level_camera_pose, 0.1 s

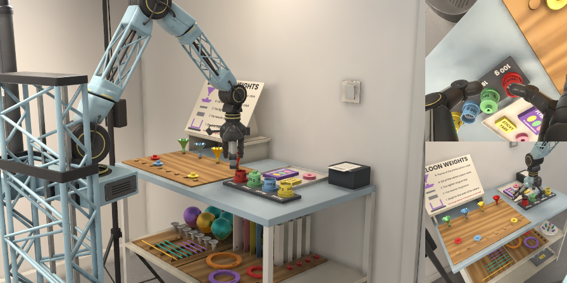R 75 496 1942, 1 100 0, 4 0 100, 46, tips 0 -36 158, 30 125 157, 0 33 160, -30 125 157. Camera 584, 0 20 98, 100 1 0
R519624735501600500504500600046t500500500i500500500m500500500r500500500

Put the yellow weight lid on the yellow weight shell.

R508625743500600500504500600045i500500501
